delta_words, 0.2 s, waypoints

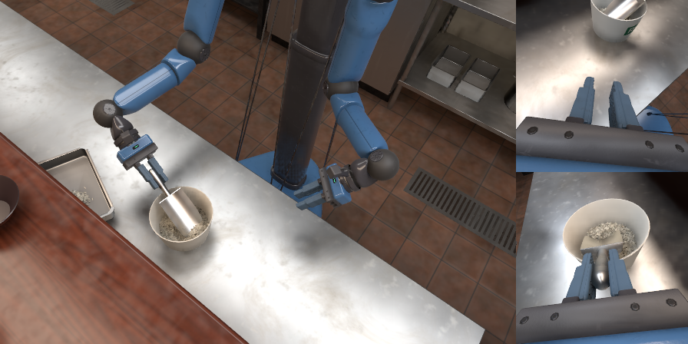R -218 910 578, 61 50 -61, -71 1 -70, 22. L 163 878 515, -78 61 -10, -12 0 99, 24. Camera 1037, 5 83 56, 100 -6 0

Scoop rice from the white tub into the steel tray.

R left 16 down 1 away 16 tipnear 15 tipright 15 close 22 L away 1
